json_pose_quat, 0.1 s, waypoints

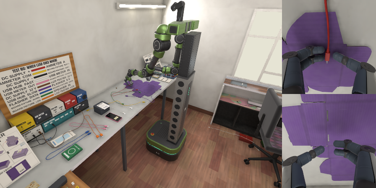R 414 -171 871, 0 0 -100, -5 100 0, 20, tips 0 -19 129, 12 18 130, -12 18 130. L 623 12 802, -4 -7 -100, 99 -12 -3, 18, tips 0 17 127, 12 -19 130, -12 -18 130. Base. Camera -524 1483 1757, 47 -73 -50, -83 -55 2
{"right": {"position": [0.414, -0.171, 0.871], "rotation": [0.000, -0.026, 1.000, -0.001], "gripper": 0.020, "thumb": [0.000, -0.019, 0.129], "index": [0.012, 0.018, 0.130], "middle": [-0.012, 0.018, 0.130]}, "left": {"position": [0.623, 0.012, 0.802], "rotation": [0.013, 0.747, 0.664, -0.036], "gripper": 0.018, "thumb": [0.000, 0.017, 0.127], "index": [0.012, -0.019, 0.130], "middle": [-0.012, -0.018, 0.130]}, "base": [0.000, 0.000, 0.000]}

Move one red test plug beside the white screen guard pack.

{"right": {"position": [0.415, -0.171, 0.871], "rotation": [0.001, -0.024, 1.000, -0.003], "gripper": 0.021, "thumb": [0.000, -0.020, 0.129]}, "left": {"position": [0.620, 0.012, 0.796], "rotation": [0.009, 0.746, 0.664, -0.040], "gripper": 0.012, "thumb": [0.000, 0.016, 0.130], "index": [0.012, -0.015, 0.131], "middle": [-0.012, -0.013, 0.130]}, "base": [0.000, -0.001, 0.000]}
